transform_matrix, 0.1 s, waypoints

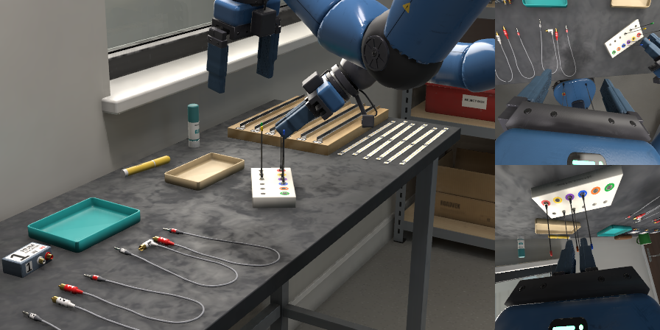R 566 -337 125, 72 28 -64, -37 93 0, 14. L 541 -70 288, 14 -11 -98, -39 -92 5, 94. Camera 62 1073 582, 36 -87 -33, -93 -38 0
right matrix: -0.593 -0.365 0.718 0.566 -0.230 0.931 0.284 -0.337 -0.772 0.003 -0.636 0.125; gripper: 0.014
left matrix: 0.911 -0.389 0.139 0.541 -0.376 -0.920 -0.112 -0.070 0.171 0.050 -0.984 0.288; gripper: 0.094

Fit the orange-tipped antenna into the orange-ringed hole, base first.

right matrix: -0.594 -0.364 0.717 0.566 -0.229 0.931 0.283 -0.338 -0.771 0.004 -0.637 0.126; gripper: 0.000
left matrix: 0.911 -0.389 0.139 0.541 -0.376 -0.920 -0.112 -0.071 0.171 0.050 -0.984 0.288
